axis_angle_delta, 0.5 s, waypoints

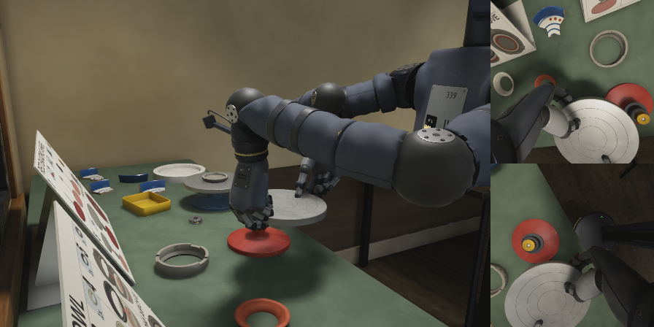R 417 -21 146, 54 46 -70, -53 -45 -71, 16, tips 14 30 123, 24 64 125, 6 58 124, -10 41 58, -21 40 53. L 518 66 147, -54 -47 -70, -53 -45 72, 15, tips 14 -31 123, 24 -65 125, 5 -57 124, -10 -40 58, -21 -39 53. Base. Camera 644 800 434, -12 -96 -24, -99 12 0

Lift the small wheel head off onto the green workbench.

right position: -4.0 7.6 -3.4; rotation: -0.51 0.52 -0.68 1.0; gripper: 0.1; thumb: 0.4 2.3 -0.8; index: -0.3 -1.6 -0.5; middle: 0.0 -1.1 -0.5; ring: 0.0 0.2 -0.3; little: 0.0 0.1 -0.1
left position: -4.5 8.0 -3.5; rotation: 0.42 -0.34 -0.84 1.4; gripper: 0.1; thumb: 0.3 -2.3 -0.8; index: -0.2 1.4 -0.4; middle: 0.0 1.1 -0.6; ring: -0.1 -0.2 -0.2; little: 0.0 0.0 -0.1
base: 0.0 0.0 0.0
